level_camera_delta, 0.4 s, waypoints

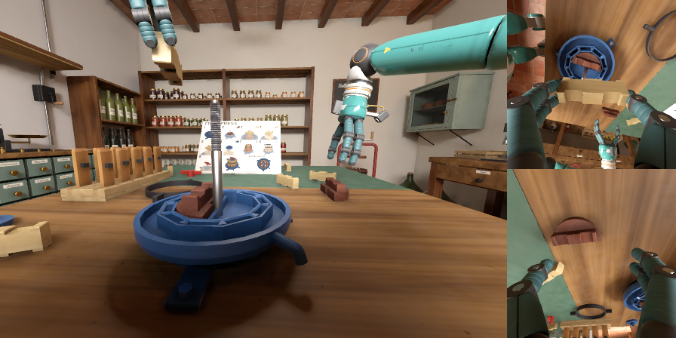R 222 35 485, -22 98 2, -12 -1 -99, 115, tips 0 -67 145, 12 65 147, -12 66 147. L -127 -130 297, 22 97 4, -22 1 97, 90, tips 0 56 146, 12 -52 146, -12 -52 146. Base. Head -14 8. Camera 151, 0 14 99, 100 0 0

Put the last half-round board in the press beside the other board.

R511530532501495500501t500500500i500500500m500500500 L428559497500566499485t500481500i500515500m500515501 B500500500
